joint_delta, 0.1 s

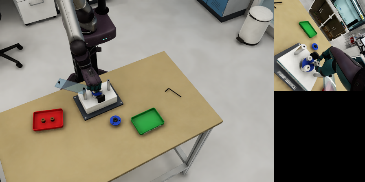R joints 57 25 43 113 1 14 -43, 523 -113 133, 4 -14 -99, 95 31 -1, 4, tips 14 33 124, 18 61 126, 7 45 62, -10 43 56, -22 42 51. Torso joints 671. Base. Camera 1347 -325 1255, -52 29 -80, 43 90 5

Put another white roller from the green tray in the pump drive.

R497504496501498495500496t503519494i502480492m500500500r500499500l500500500 B500500500
